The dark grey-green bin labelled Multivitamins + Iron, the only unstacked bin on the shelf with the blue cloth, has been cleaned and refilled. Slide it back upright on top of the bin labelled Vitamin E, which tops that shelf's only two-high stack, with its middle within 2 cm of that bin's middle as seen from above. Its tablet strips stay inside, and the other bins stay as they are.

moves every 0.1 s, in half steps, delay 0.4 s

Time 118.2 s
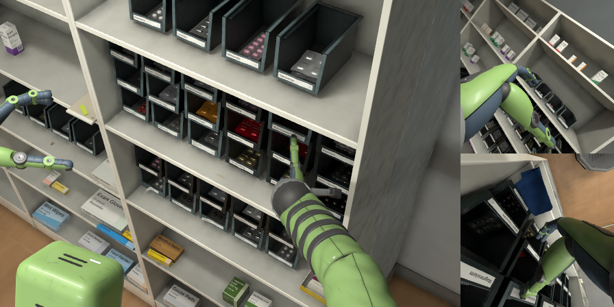C547 R527734458503510599491599490115t515476642i523606644m506606643e542669319 L427655407590512542539521410118t515527641i523390644m506390644e350715295

R454498428m500504500
R447498413
R445498399
R449500396
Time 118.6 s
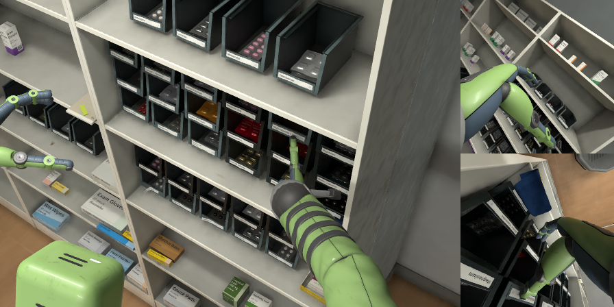C547 R526734456503510599491599490117t515475642i523607644m506607644e542668318 L427655407590512542539521410118t515527641i523390644m506390644e350715295

R457500410
R471500433
R484500463
hold
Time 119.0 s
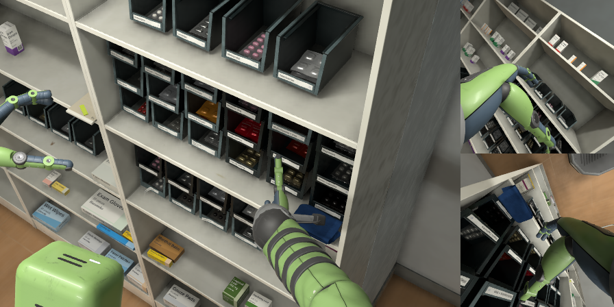C547 R516734440503510599491599490118t515472641i523610644m506610644e538664307 L427655407590512542539521410118t515527641i523390644m506390644e350715295

hold
hold
hold
hold
